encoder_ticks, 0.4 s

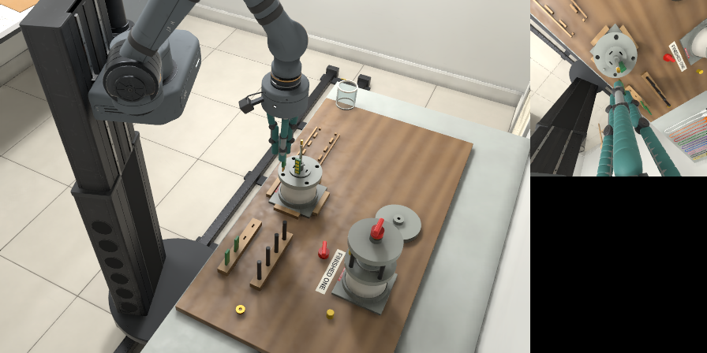R joints 76 -87 26 122 -10 38 -69, 396 -91 200, -2 -1 -100, 95 -33 -2, 17. Torso joints 908. Base. Camera 482 -1013 1070, -9 69 -72, 99 13 0
2911,1053,2349,3440,1937,2476,1264,17,908,0,0,2048

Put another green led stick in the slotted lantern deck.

2883,1020,2392,3389,1938,2475,1325,14,907,0,0,2048
